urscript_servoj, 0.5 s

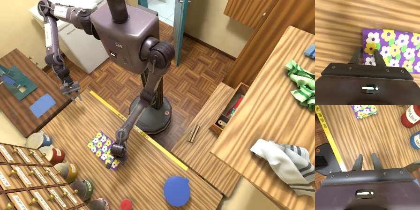R joints 88 86 -119 121 -30 -4 48, 418 -257 981, 37 41 -83, 89 -42 18, 29. L joints 14 -9 5 77 18 -72 -25, 577 207 855, 29 -5 -96, -5 -100 3, 41. Torso joints 861. Base. Camera 481 486 1879, -33 -25 -91, -54 84 -4
servoj([1.5306, 1.5029, -2.0836, 2.1184, -0.5293, -0.0774, 0.8352]) # right
rq_move(188) # right
servoj([0.2365, -0.1498, 0.0806, 1.3478, 0.3195, -1.2622, -0.4345]) # left
rq_move(161) # left
set_torso([0.861])
set_base([0.000, 0.000, 0.0000])

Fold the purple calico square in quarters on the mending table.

servoj([1.5317, 1.5021, -2.0829, 2.1190, -0.5311, -0.0781, 0.8370]) # right
servoj([0.2354, -0.1596, 0.0604, 1.3345, 0.3310, -1.2541, -0.4224]) # left
rq_move(254) # left
